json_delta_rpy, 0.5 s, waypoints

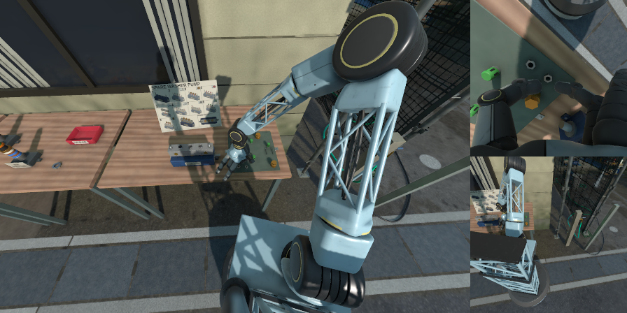R 483 311 858, -1 0 -100, -79 61 0, 21, tips 0 -24 158, 30 122 159, 0 21 160, -30 125 157. Base. Camera 10 220 1625, 56 13 -82, 23 -97 0

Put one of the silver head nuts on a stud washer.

{"arm": {"position": {"x": -0.9, "y": -0.1, "z": -10.8}, "rotation": {"roll": 0.0, "pitch": 0.0, "yaw": 0.3}, "thumb": {"thumb_x": 0.0, "thumb_y": -0.5, "thumb_z": 0.1}, "index": {"index_x": 0.0, "index_y": 2.4, "index_z": -2.3}, "middle": {"middle_x": 0.0, "middle_y": -0.3, "middle_z": -0.1}, "ring": {"ring_x": 0.0, "ring_y": 0.1, "ring_z": -0.1}}}
